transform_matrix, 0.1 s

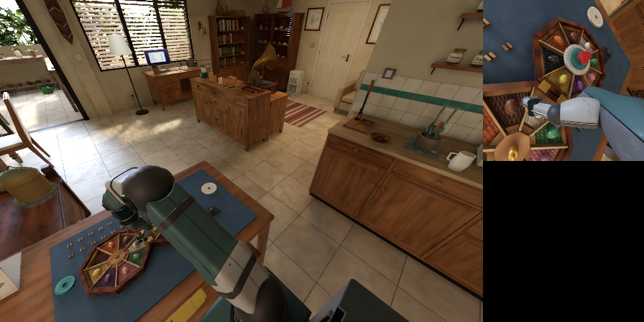R 566 166 929, -14 56 -82, -15 -83 -54, 3, tips 88 25 100, 20 46 120, 5 40 64. Base. Camera 2 113 1650, 57 -55 -61, -70 -72 0
matrix: 0.979 -0.149 -0.140 0.566 -0.047 -0.829 0.557 0.166 -0.199 -0.538 -0.819 0.929; gripper: 0.003; thumb: 0.088 0.025 0.100; index: 0.020 0.046 0.120; middle: 0.005 0.040 0.064
base: 0.000 0.000 0.000

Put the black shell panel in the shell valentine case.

matrix: 0.979 -0.149 -0.141 0.567 -0.047 -0.830 0.556 0.166 -0.200 -0.538 -0.819 0.928; gripper: 0.006; thumb: 0.091 0.019 0.097; index: 0.020 0.045 0.119
